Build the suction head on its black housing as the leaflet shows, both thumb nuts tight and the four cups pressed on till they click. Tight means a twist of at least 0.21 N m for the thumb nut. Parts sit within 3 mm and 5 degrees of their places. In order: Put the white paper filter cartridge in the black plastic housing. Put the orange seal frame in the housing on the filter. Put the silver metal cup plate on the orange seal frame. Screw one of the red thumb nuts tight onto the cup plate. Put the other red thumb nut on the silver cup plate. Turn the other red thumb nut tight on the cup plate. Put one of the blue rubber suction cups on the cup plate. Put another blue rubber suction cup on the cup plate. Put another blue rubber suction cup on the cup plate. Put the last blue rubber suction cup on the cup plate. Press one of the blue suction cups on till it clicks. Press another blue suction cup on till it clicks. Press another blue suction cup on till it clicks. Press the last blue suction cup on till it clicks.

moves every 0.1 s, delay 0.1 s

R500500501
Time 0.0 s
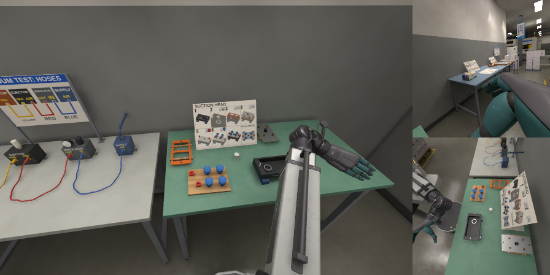C539 R639617358577562513538472412093t515490622i521603619m504605623r487605619l472601598e577601352

Rm500499500
Ri498500500m500485501r500493502l500498501
Ri496500500m500461494r500464501l501481507
Ri495500500m501443477r501442485l504457503
Rm502450466r503441464l509440481
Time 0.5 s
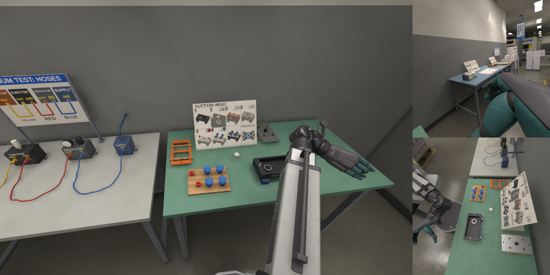C539 R639617358577562513538472412085t515490622i518603619m504576621r487581622l472589604e577601352

Rm502472471r504464462l509453467
Rm501490485r503485473
Rm501497494l502495489
Rm500499498r500499494l502499495
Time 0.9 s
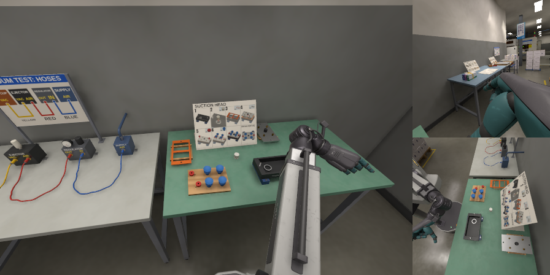C539 R639617358577562513538472412065t515490622i516603619m506537589r491532582l481533574e577601352

R498501504499498501500t500504500i500497501l501499497
R495501508499495502500t500508500i499494502
R491502514498491503500t500510500i499491502
R487504519497488505500t500510500i500490502
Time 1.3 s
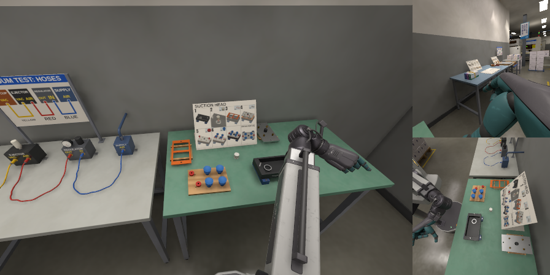C539 R637617361575564516543472414057t515496622i515599620m506536587r491532578l481532571e576601352

R484505523496485506500t500510500i500491502
R483505525496484507500t500511500i500495501
R483505526496483507500t500510500i500495501
R483505527496482507500t500507500i500493501
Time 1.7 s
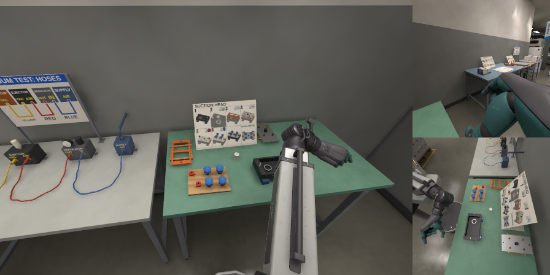C539 R631619369566571526560472425041t515507622i515589622m506536587r491532578l481532571e571600352

R483505527496482508500t500506500i500495501
R483505526497482508500i500495500
R483506525497482507500i500496500
R483506525497482507500t500498500i500496500
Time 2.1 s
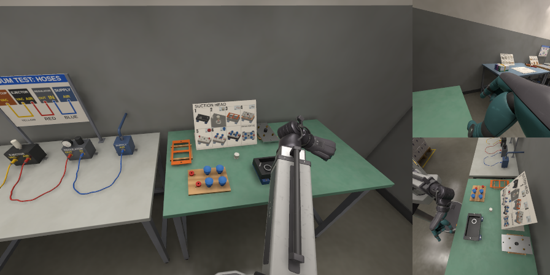C539 R623622382548579538582476448028t515516622i516582623m506536587r491532578l481532571e567598352

R483507525498482508500t500499500
R483507525499482508500t500498500i500497500
R483507524499482508500t500507499i500490500m500499498r500499498l501500498
R483507523499482508500t500501500i499500500m500500499r500499500l501500500
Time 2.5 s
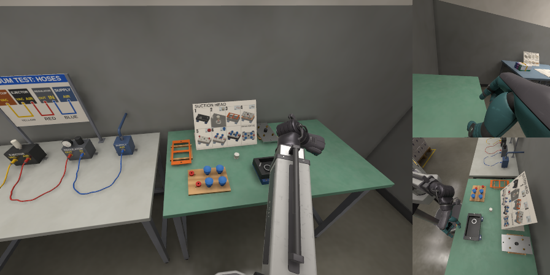C539 R615625393528585545594484471027t515515622i516578623m506536587r491532578l481532571e566596352

R483508523499482508500t500501500m500501500
R483509522500482508500m500501501r500500501
R483509521501482508500i500502500
R483509521501482508500
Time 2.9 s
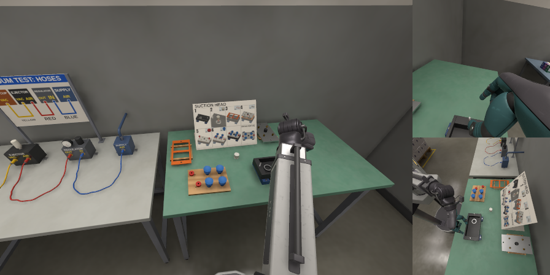C539 R606629402507587548600494497025t515517622i515578623m506537587r491531578l481532571e567595353

R483510521501482508500
R484511520501482508500
R484511519501482508500
R484511519502482508500
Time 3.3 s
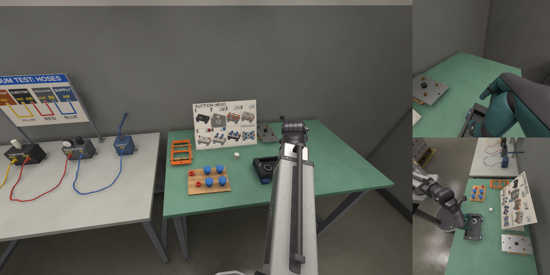C539 R598633411484587548597505523025t515517622i515579623m506537587r491531578l481532571e570596354

R483512518502482508500
R483512518502482507500
R484512517503482507500
R484513516503482507500
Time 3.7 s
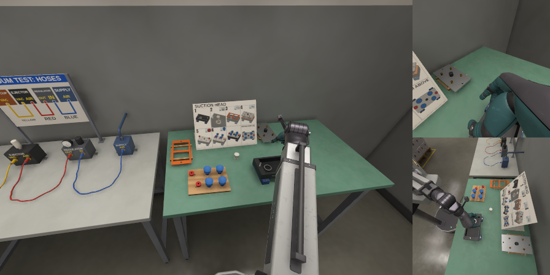C539 R590638418464583543587513548025t515517622i515579623m506537587r491531578l481532571e575600358

R483514515504482507500
R483514515504482506500
R484514515504482506500
R484514514504482506500
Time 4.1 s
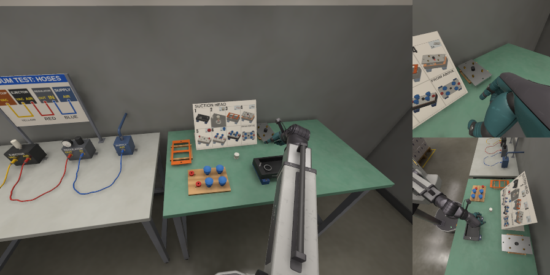C539 R582643424447577535570517569025t515517622i515579623m506537587r491531578l481532571e580605362

R483515513504482505500
R483516512504482505500
R483516512504482504500
R483516511504482504500
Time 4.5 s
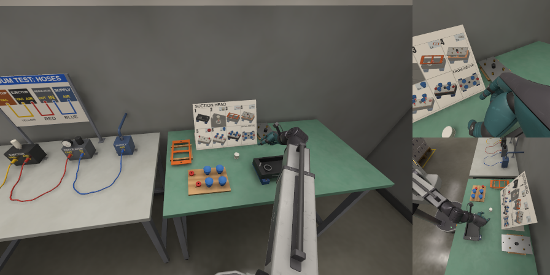C539 R575649429435572525551517584025t515517622i515579623m506537587r491531578l481532571e585613369

R483515510505481503500
R483516510505481503500
R483516509505481503500
R483517508505482502500
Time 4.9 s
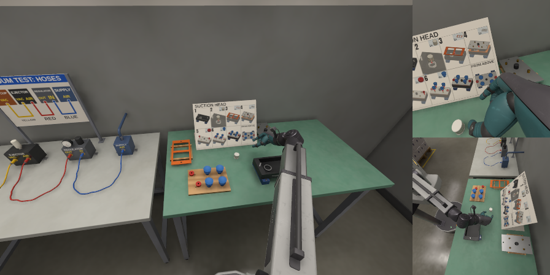C539 R567656433427568508522512597025t515517622i515579623m506537587r491531578l481532571e589621377

R483517508505482502500
R482517508505482502500
R483515507505482501500
R485514506504484501500
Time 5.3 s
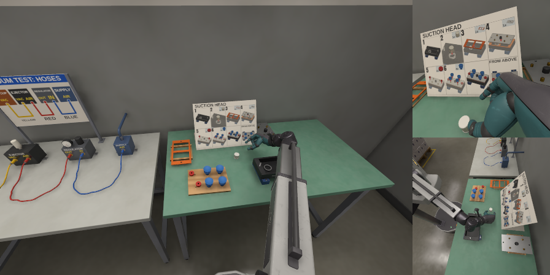C539 R559663436425566494495504600025t515517622i515579623m506537587r491531578l481532571e590630387

R488512506503487501500
R491509504502491501500
R494505502501494501500
R498501501501498500500
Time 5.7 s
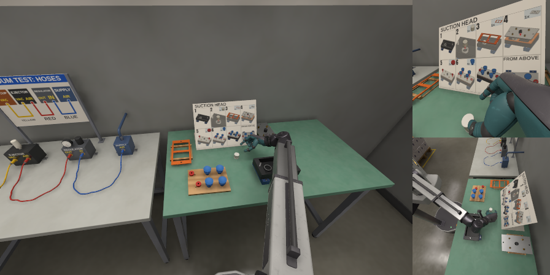C539 R554668437426566483478500598025t515517622i515579623m506537587r491531578l481532571e590635395

R500500501
R500500500500500500500
R500500501
hold
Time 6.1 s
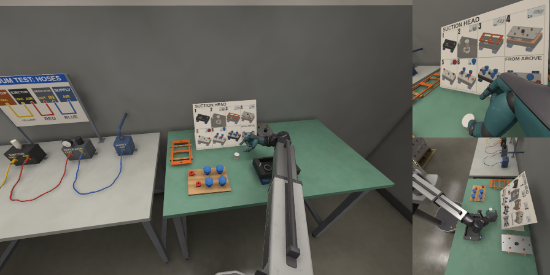C539 R554668437427566483477499597025t515517622i515579623m506537587r491531578l481532571e590636396

hold
R495505498
R490511496
R485515494
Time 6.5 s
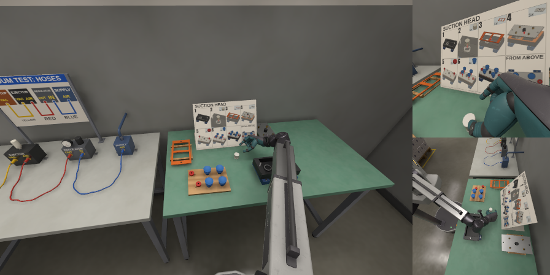C539 R553669437427566483477500597025t515517622i515579623m506537587r491531578l481532571e589637396

R484518494500501499500
R486518495
R491517497
R496515498
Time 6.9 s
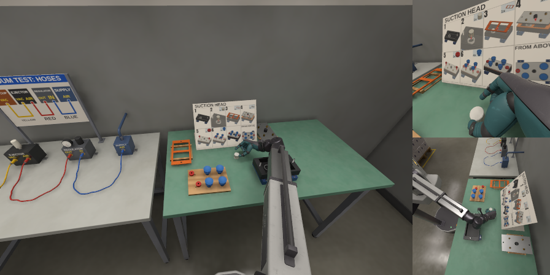C539 R547676435427566484478500597025t515517622i515579623m506537587r491531578l481532571e583642393

R499512500
R500507501
hold
hold
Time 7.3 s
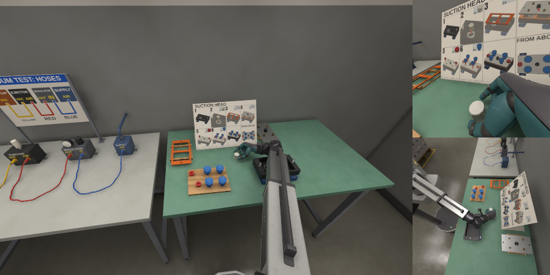C539 R546681434427566484478500597025t515517622i515579623m506537587r491531578l481532571e582647393

Rt500502500i500502500
Rt500505500i500498500
Rt500508500i500494500
Rt500510500i500492500
Rt500503500i500493500
Rt500503500i500493500
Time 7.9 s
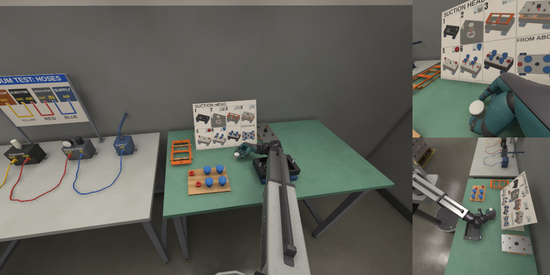C539 R546681434427566484478500597015t515525622i515574623m506537587r491531578l481532571e582647393

Rt500500499
Rt501506498i501492499m500499498r500500498l501500499
Rt501511497i501488498m500498496r500499496l502499496
Rt501513497i502487498m500498496r500499496
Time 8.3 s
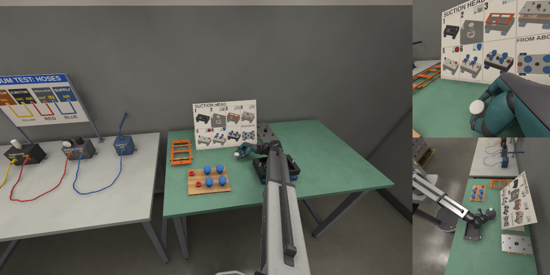C539 R546681434427566484478500597012t515525622i515569623m506536586r491531578l481532571e582647393

Rm500498496r500499496l502500496
Rm500498496r500499496l502500496
Ri501489498m500499496r500499496l502500496
Rm501499496r500499496l501500496
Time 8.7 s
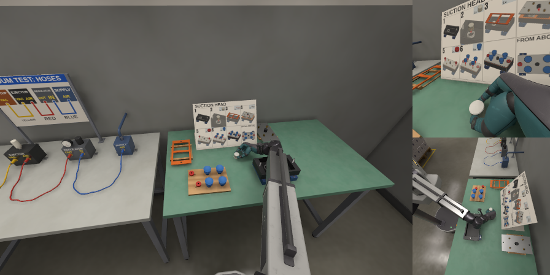C539 R546681434427566484478500597010t515526622i516567623m506534581r491530573l483531565e582647393

Rm501499496r500499496l501499496
R500499500t501513496m500499496r500499496l500500496
R500492500m500499496r500499496
R500484500m500499496r500500496
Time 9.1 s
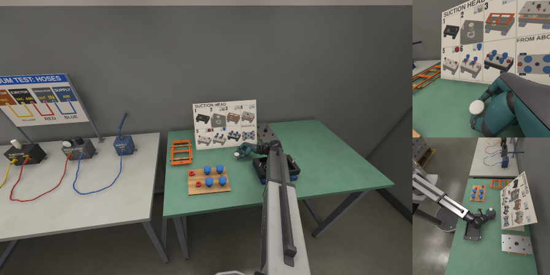C539 R546681434427566484478500597009t515526622i515568623m507533576r492529569l483530559e582647393

R500479501
R501476501i501487498m500500497r500500497l501500499
R502475499
R504475497
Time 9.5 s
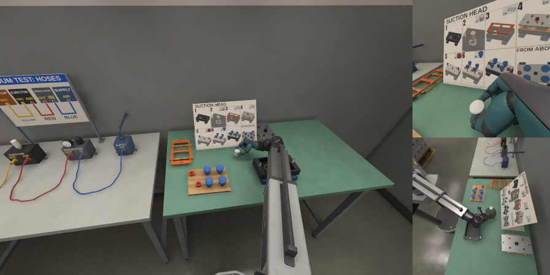C539 R546674434427566484478500598008t515527622i515568623m507532573r492528566l483531558e582639392

R511477492
R519479486
R526484480
R531489476
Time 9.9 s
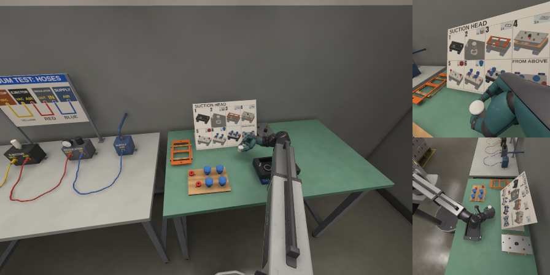C539 R551662431427566484478500598009t515526622i515567623m507532571r492528565l483531557e586631389

R536494473
R539497471500499500500
R539500471
R538502472
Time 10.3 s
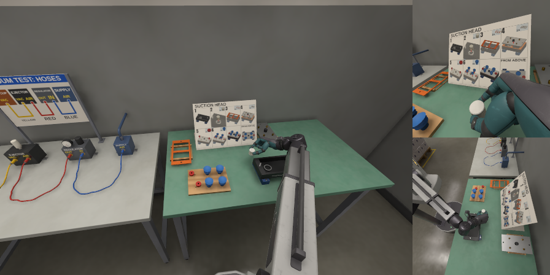C539 R565659419427566484478499598009t515526622i515567623m507532571r492528565l483531557e598628378

R535504474
R531506477
R524509482
R517513488
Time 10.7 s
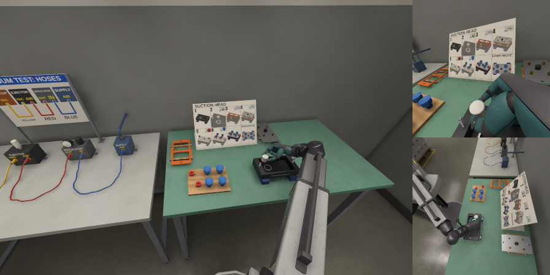C539 R579660409427566484478499598009t515526622i515567623m507532571r492528565l483531557e611629369

R509515494
R503515499
R500510501
hold
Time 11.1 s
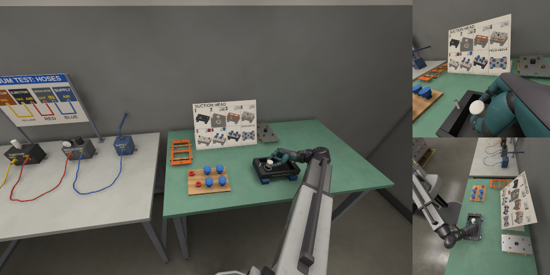C539 R585666404427566484477499597009t515526622i515567623m507532571r492528565l483531557e615634366

hold
hold
hold
R499500501
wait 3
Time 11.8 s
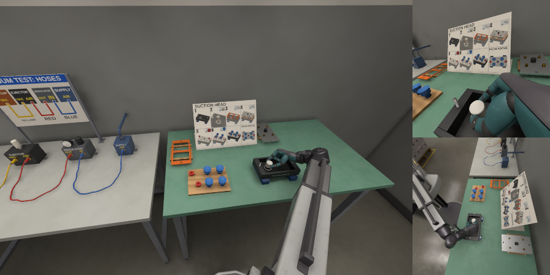C539 R585667404427566483477500597009t515526622i515567623m507532571r492528565l483531557e615635366

hold
R499501499499500499500
R498502499
R498504500499500499500
R500505500
R500506500
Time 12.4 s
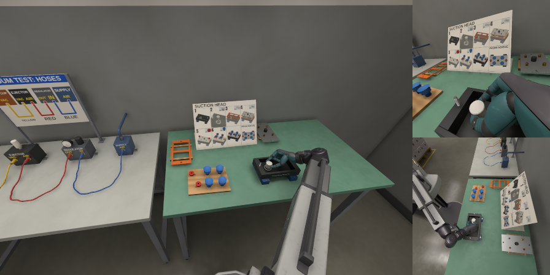C539 R584668404428567483477501597009t515526622i515567623m507532571r492528565l483531557e614635366

R500506501
R500506501
R500506501
R500506500
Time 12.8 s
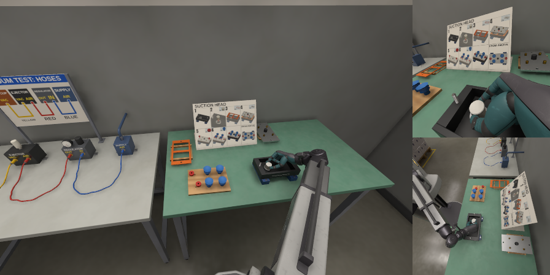C539 R584670404428567482477501597009t515526622i515567623m507532571r492528565l483531557e614637366

R500504500
R500502501
hold
hold
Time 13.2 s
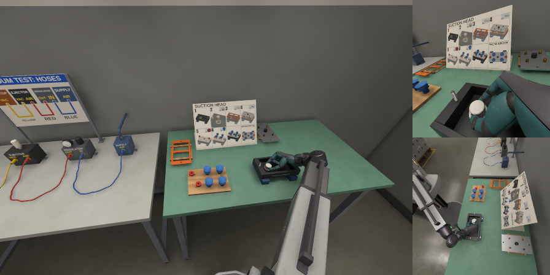C539 R584672403428567482477501597009t515526622i515567623m507532571r492528565l483531557e614638366

hold
Rt500506498i501494499
Rt500499500i500499500r500500501
Ri500501500r500500501
Rr500500499
Rt500499500i500501500r500500499
Ri500501500
Rt500495500i500505500m500500501r500500501l500500501
Rt500494500i500508500m500500506r500500503l499500506
Rt500496500i500506500m499502510r499503506l500499507
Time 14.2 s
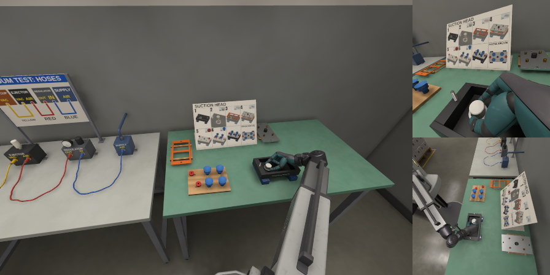C539 R584672404428567482477501597014t515522622i515570623m507532571r492528566l483531557e614638366

Rt500499500m500502507r499502506l499501508
Rm500501504r500501505l500501505
Rm500501503r500500505
Rr500501503l500501502
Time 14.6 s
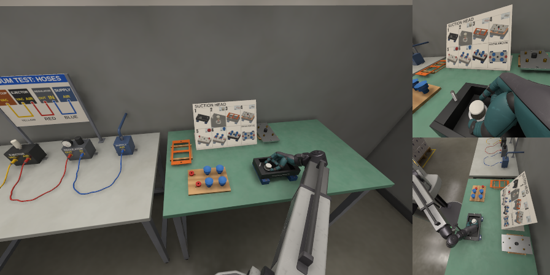C539 R584672404428567482477501597021t515519622i515576623m507534580r492530574l482531566e614638366

Rm500501503r500501503l500501505
Rm500501503
Rm500501503l500501503
Rm499501503
R499495500m499501502
R499486500
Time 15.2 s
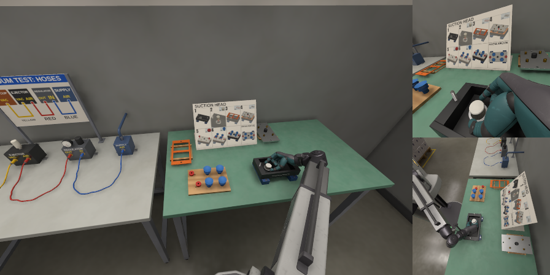C539 R584672404428567482477501597022t515519622i515576623m506535586r492531578l482532570e614638366

R498478501m500501501
R494472503
R484473508500500499500t500503500i500494500
R471479514501500497500t500505500
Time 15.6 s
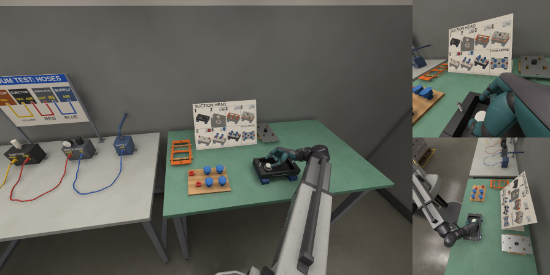C539 R582662404428568482477501597022t515519622i515576623m506536587r492531578l482532570e613631366

R460488519501501496500
R454494522501502496500t500501500i500498500
R450498523501502495500t500504499i500494499m500500499r500500499l500500499
R449500522501501495500t500502500i500499500m501500500l500500501
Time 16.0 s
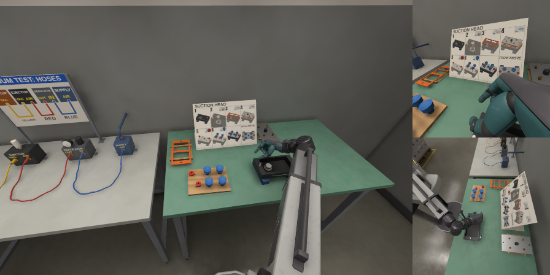C539 R565657412432572484479502598015t515523622i515570623m506536587r492531578l482532570e598624371

R448500521502501495500i500501500m500500501l500500501
R448499521502502495500m500500501
R447499520502502495500
R447500519501502495500
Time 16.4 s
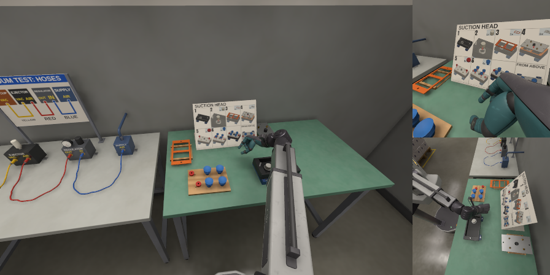C539 R546657420438577486480501598013t515525622i515569623m506536587r492531578l482532570e577621377

R447500518501502495500
R447500517502502495500
R446500516502502495500
R446500516502502495500
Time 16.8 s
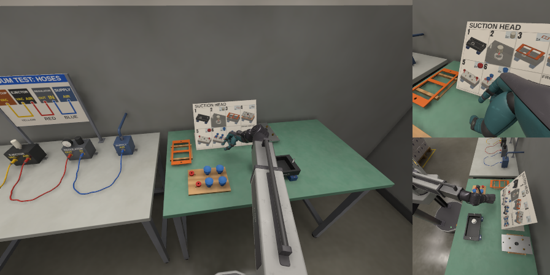C539 R521657429444582489483501598013t515525622i515570623m506536587r492531578l482532570e556619382

R446500515502501495500
R446500514501501495500
R446499512501502495500
R446499511502502495500
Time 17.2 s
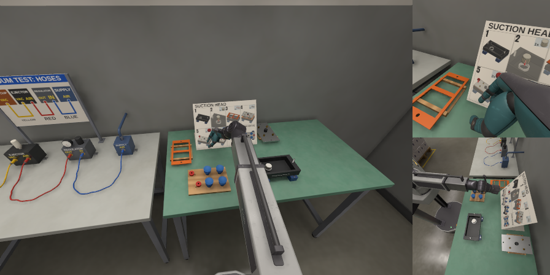C539 R498657435450586491484501599013t515525622i515570623m506536587r492531578l482532570e534617387

R446500510502501495500
R445501510501501495500
R448503509501502495500
R453508507502502496500
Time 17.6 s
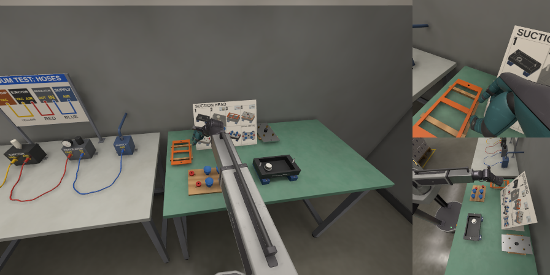C539 R475657440457590494486500599013t515525622i515570623m506536587r492531578l482532570e511615391

R463515505501501497500
R476523504501500498500
R487527503
R496528501
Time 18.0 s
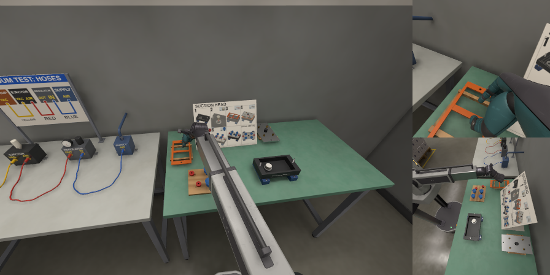C539 R461665442461592496487499599013t515525622i515570623m506536587r492531578l482532570e495620393

R500525500
R501522500
R501515501
hold
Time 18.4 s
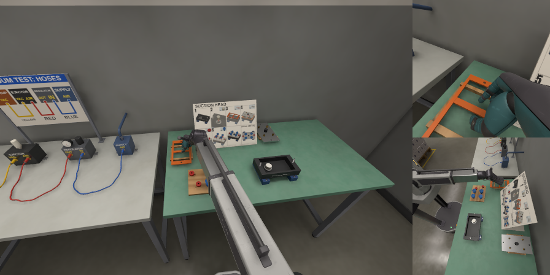C539 R460675442461592496487499599013t515525622i515570623m506536587r492531578l482532570e494629393

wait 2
R501500500
hold
R502500500
hold
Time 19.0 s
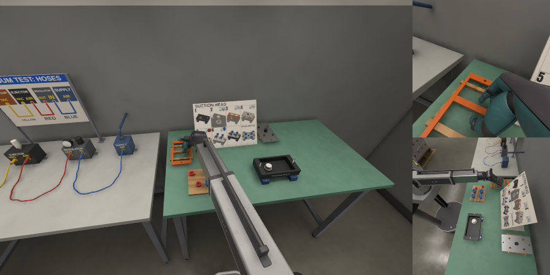C539 R460676442461592496487499599013t515525622i515570623m506536587r492531578l482532570e494631393

hold
hold
R496505505500501499500
R491510508
R492513507
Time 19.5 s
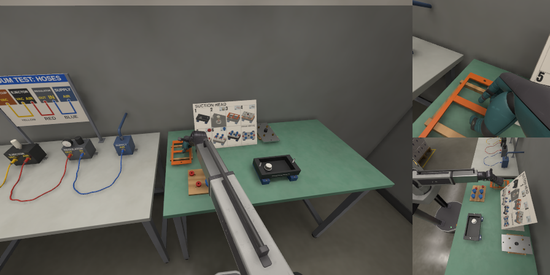C539 R460677443462592496488499599013t515525622i515570623m506536587r492531578l482532570e493631393

R497513504
R500509501
hold
hold
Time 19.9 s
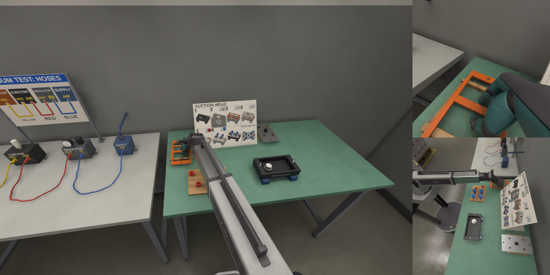C539 R457682444462592496488499599013t515525622i515570623m506536587r492531578l482532570e491635395

Rt500502500i500496500
Rt500505500i501493499
Rt500509500
Rt500510500i500497500
